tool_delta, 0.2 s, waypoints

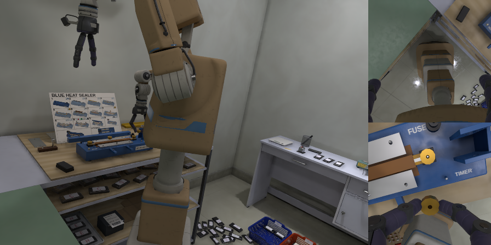R -195 451 1397, 1 100 0, 90 0 43, 18, tips 0 -17 145, 0 17 146. L -329 76 897, 0 100 0, 3 0 100, 126, tips 0 75 146, 0 -74 147. Base. Camera 600, 4 25 97, 99 -15 0

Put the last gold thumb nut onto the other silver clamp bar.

R490439501500501407485t500511496i500483493 L500500500500500500500 B500500500
